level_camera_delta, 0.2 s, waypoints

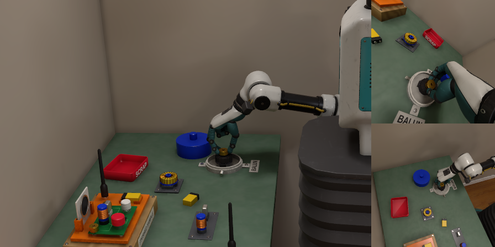R 65 772 1678, 0 100 1, -97 0 22, 19, tips 15 30 123, 25 65 125, 6 64 125, -10 41 57, -21 41 52. Base. Camera 827, -2 38 93, 100 6 0

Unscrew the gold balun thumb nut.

R500500501499448500485t502525490i498485496m500489496r500500500l500500500 B500500500
